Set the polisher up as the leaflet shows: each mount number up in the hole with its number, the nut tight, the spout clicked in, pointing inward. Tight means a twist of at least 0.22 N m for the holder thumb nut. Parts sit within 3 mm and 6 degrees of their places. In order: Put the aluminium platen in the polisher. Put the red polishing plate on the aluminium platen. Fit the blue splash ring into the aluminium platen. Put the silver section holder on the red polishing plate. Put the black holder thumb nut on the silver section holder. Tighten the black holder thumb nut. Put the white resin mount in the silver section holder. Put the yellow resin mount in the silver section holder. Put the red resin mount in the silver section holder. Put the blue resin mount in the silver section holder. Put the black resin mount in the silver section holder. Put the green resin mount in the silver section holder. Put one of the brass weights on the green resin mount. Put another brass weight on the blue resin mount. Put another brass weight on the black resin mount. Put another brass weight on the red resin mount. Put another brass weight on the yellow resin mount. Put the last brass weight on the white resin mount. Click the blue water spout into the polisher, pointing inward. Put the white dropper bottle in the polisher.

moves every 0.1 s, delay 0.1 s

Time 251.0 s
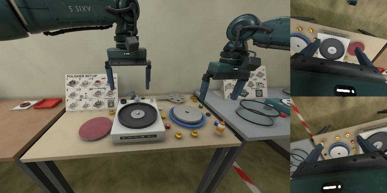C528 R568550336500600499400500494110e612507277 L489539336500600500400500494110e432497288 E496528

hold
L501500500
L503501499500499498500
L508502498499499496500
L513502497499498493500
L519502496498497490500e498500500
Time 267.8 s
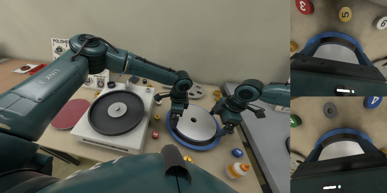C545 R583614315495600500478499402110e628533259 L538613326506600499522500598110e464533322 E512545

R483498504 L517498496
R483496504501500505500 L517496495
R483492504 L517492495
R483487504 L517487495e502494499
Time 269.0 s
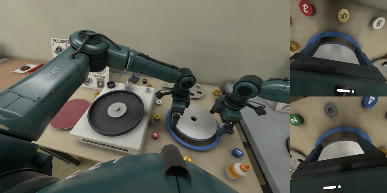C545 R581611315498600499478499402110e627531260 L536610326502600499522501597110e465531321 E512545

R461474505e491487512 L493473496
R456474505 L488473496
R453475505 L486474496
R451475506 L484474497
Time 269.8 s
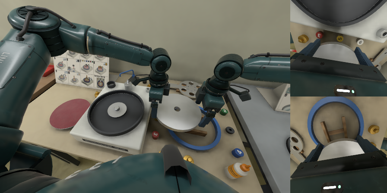C545 R558595317498600499478499402110e617522272 L513594328502600499522501598110e441519321 E512545

R448481506e477491520 L481481498
R448482506e476492519 L481483498
R447483506e474492519 L480484498
R446485506 L479485498
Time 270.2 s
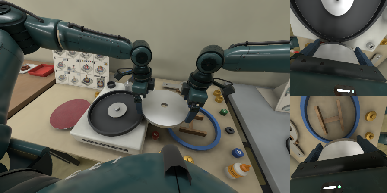C545 R543590319499600499478498402110e607518280 L498589329502600499522501598110e426517318 E512545

R446486506 L478486499
R446489506 L478489499
R446490506 L478491499
R445492506e468498515 L478493499e469504482
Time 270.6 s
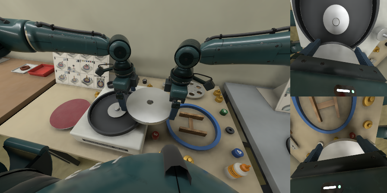C545 R528587320499600499478499402110e596516287 L482586330502600499522501598110e411518312 E512545

R445494505e467498514 L478495498
R445496505e466500513 L478497498
R445498506 L478499499
R446501506 L479502499
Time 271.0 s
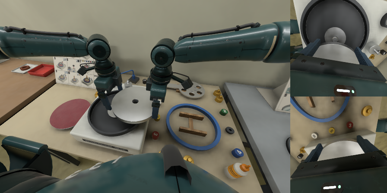C545 R512587321499600499478499402110e582515293 L467586332502600499522501598110e398520304 E512545

R448502505 L481504499
R451503504 L484505498
R455504504 L488506497
R460503504e477506504 L493505497
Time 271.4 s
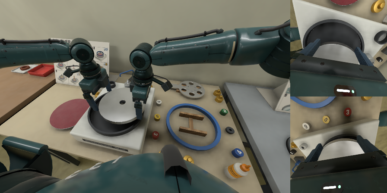C545 R498591323500600499478499402110e569519297 L453590333503600499522500598110e388526295 E512545

R464502503e481503502 L497504497
R471499503 L503501497
R477497502
hold
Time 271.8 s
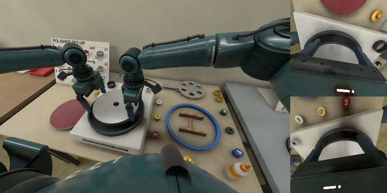C545 R492594323499600499478499402110e561521298 L447593334503600499522500598110e384529291 E512545

L516496495
R483493501
R483494500 L516497494
R483495499 L516498493500500493500
R483498499 L515500493
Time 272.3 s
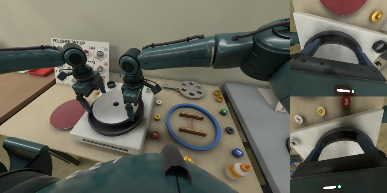C545 R492594323499600499478499402110e561521298 L447593333503600499522500598110e384529290 E512545

R482500500 L515502494
R483502501 L515504495
R483503501 L516505496
R483503501 L516505496
